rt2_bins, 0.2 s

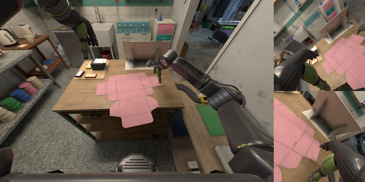R 629 -152 133, -2 -10 -99, 99 14 -4, 96, tips 15 -12 123, 21 106 124, 4 106 125, -13 107 122, -28 104 102. L 478 187 401, 0 0 -100, -100 0 0, 96, tips 15 12 123, 21 -106 124, 4 -106 125, -13 -107 122, -28 -104 102. Base. Head 0 48. Camera 103 1 564, 67 0 -75, 0 -100 0

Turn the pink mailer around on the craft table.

0 124 126 126 127 137 126 0 128 128 128 128 128 128 128 128 128 128 128 128 128 128 128 128 128 128 128 128 128 0 128 128 128 128 128 128 128 128 128 128 128 128 128 128 128 128 128 128 128 128
